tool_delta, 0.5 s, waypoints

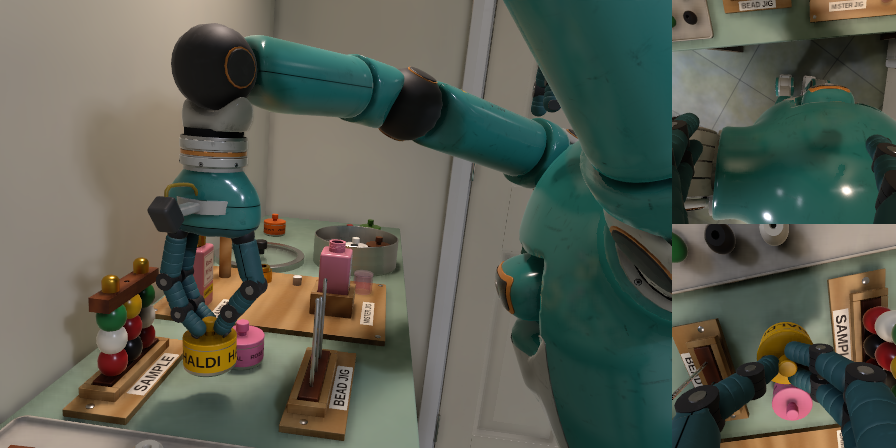R -106 204 438, 1 100 -1, -97 1 24, 4, tips 0 -11 145, 12 9 146, -12 10 147. L 214 -29 495, 1 100 -1, 24 1 97, 126, tips 0 75 145, 12 -74 147, -12 -74 147. Base. Camera 1154, 2 22 97, 100 -8 0

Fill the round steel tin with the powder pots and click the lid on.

R445496398500500491496t500507497i500496498m500493497 L500500500499501500500 B500499500
